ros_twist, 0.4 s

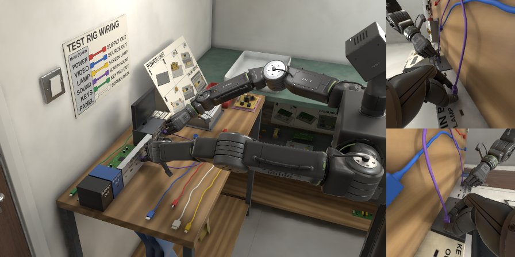R 750 -145 39, 76 -1 -65, 1 100 1, 4, tips 10 28 104, 14 51 106, 5 38 53, -8 36 47, -18 35 43. L 752 52 40, 75 0 -66, 1 100 1, 4, tips 12 -28 104, 14 -51 106, 5 -38 52, -9 -36 47, -19 -35 42. Base. Camera 200 1020 851, 30 -80 -53, -93 -36 1

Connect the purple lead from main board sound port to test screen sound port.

right_twist: {linear: {x: 0.000, y: 0.000, z: 0.000}, angular: {x: 0.00, y: 0.00, z: 0.00}}
right_gripper: {position: 0.011}
right_thumb: {thumb_x: 0.002, thumb_y: -0.016, thumb_z: 0.000}
right_index: {index_x: -0.001, index_y: 0.016, index_z: 0.000}
right_middle: {middle_x: 0.000, middle_y: -0.003, middle_z: 0.008}
right_ring: {ring_x: 0.000, ring_y: -0.004, ring_z: 0.004}
right_little: {little_x: 0.000, little_y: 0.000, little_z: 0.000}
left_twist: {linear: {x: 0.000, y: 0.000, z: 0.000}, angular: {x: 0.00, y: 0.00, z: 0.00}}
left_gripper: {position: 0.012}
left_thumb: {thumb_x: 0.002, thumb_y: 0.015, thumb_z: 0.000}
left_index: {index_x: -0.001, index_y: -0.018, index_z: 0.000}
left_middle: {middle_x: 0.000, middle_y: 0.003, middle_z: 0.004}
left_ring: {ring_x: 0.000, ring_y: 0.001, ring_z: 0.004}
left_little: {little_x: 0.000, little_y: 0.001, little_z: 0.003}
cmd_vel: {linear: {x: 0.000, y: 0.000}, angular: {z: 0.000}}
